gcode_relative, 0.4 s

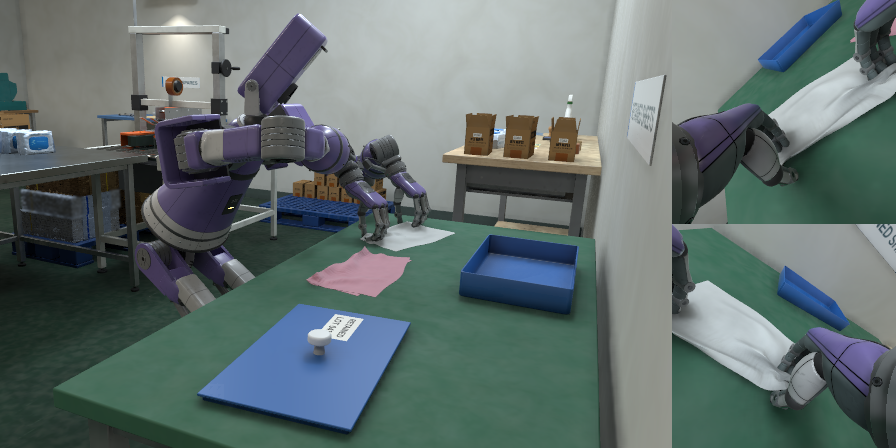R 484 38 16, 3 0 -100, 99 -17 3, 31, tips 15 21 125, 21 67 126, 4 68 125, -12 69 121. L 497 227 16, 2 0 -100, -99 17 -2, 35, tips 15 -19 125, 21 -70 125, 4 -69 125, -12 -69 121. Base. Camera 1130 -1212 386, -50 83 -24, 85 52 3

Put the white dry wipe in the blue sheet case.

T1 G91 G1 X6.4 Y-0.5 Z-0.1 A0.0 B0.0 C0.0 S14.5
T1 M100 (thumb) -0.3 3.1 0.7
T1 M100 (index) 0.0 -8.8 0.1
T1 M100 (middle) 0.0 -7.7 0.1
T1 M100 (ring) 0.0 -6.5 0.0
T2 G91 G1 X6.8 Y-1.5 Z0.2 A0.0 B0.0 C0.0 S19.6
T2 M100 (thumb) -0.5 -2.3 -0.6
T2 M100 (index) -0.1 6.0 0.0
T2 M100 (middle) 0.0 5.9 -0.3
T2 M100 (ring) 0.0 6.5 0.0
